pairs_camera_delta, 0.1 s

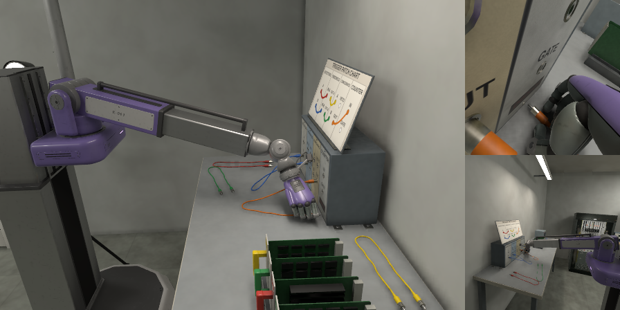R 247 196 1065, 28 87 41, 21 36 -91, 7, tips 17 29 104, 18 66 105, 7 36 87, -8 32 78, -18 32 70. Base. Camera 589, -5 -93 -37

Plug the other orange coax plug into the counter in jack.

position x=+0 y=+1 z=+0 grip=-1 thumb thumb_x=+0 thumb_y=+1 thumb_z=+0 index index_x=+0 index_y=-1 index_z=+0 middle middle_x=+0 middle_y=+0 middle_z=+0 ring ring_x=+0 ring_y=+0 ring_z=+0 little little_x=+0 little_y=+0 little_z=+0 | base forward=+0 left=+0 turn_left=+0.0
